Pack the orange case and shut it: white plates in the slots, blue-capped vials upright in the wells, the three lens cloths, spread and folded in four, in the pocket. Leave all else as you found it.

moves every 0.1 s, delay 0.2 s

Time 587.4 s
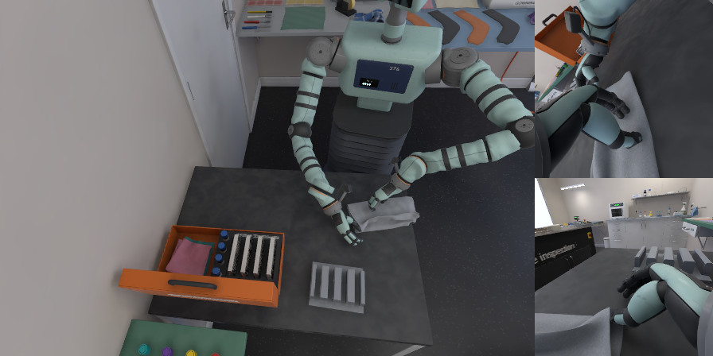C554 R557752364574564482483492402030t513518604i518560605m504561605e512727467 L579754395498600498588503548034t513484605i518438605m504437605e665673402

Lt499502499
hold
R497499500
R493498500
R489497499 Lt500501501
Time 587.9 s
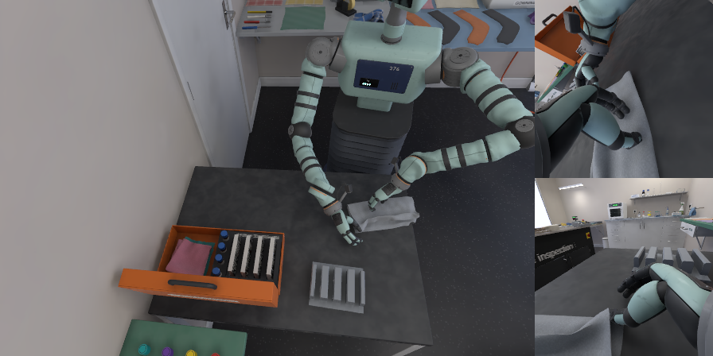C554 R557752364574565481482492402030t513518604i518560605m504561605e512727467 L579754395498600498588503548034t513484604i518438605m504437605e665673402

R486497499 Lt500498501i500501500m500501500
R485495502501500502500 Lt501494500i500504500m500502500
R488493504501499504500 Lt501490499i500507499m500504499
R491491506502498507500 Lt501492499i500505499
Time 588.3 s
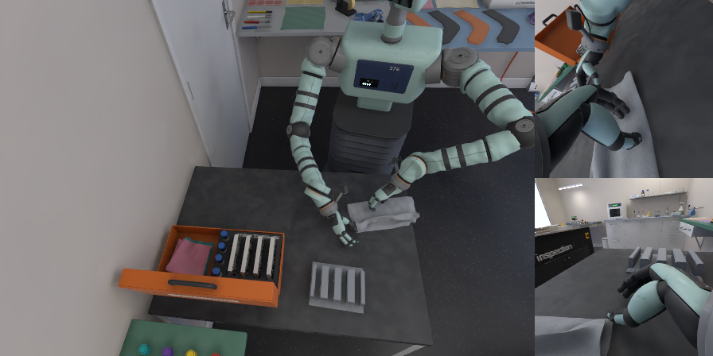C554 R552752364574565481482492402030t513518604i518560605m504561605e509725467 L579754395498600498588503548034t513484604i518438605m504438605e665673402

R492489508503498509500 Lt500496500
R492488509503498510500 Lm500502500
R492487510503498510500 Lt500501501i500499501m500501501
R492488510503498510500 Lt500502501
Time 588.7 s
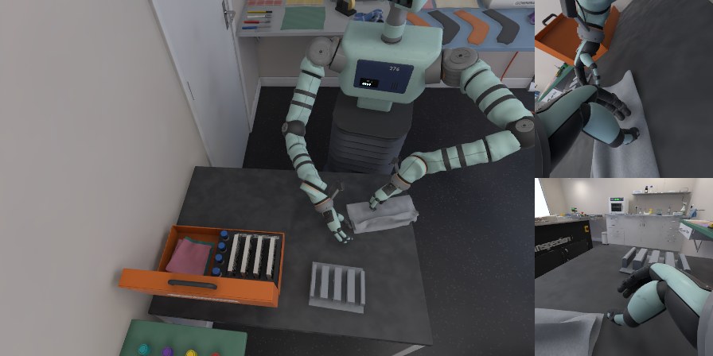C554 R547748366566573485486493401030t513518604i518560605m504561605e504723468 L579754395498600498588503548022t513477604i518444604m504441604e665673402

R492488509503498510500
R493488509503498509500 Lt500501500i500501500m500501500
R493488509503498509500 Lm500502500
R493489509503498509500
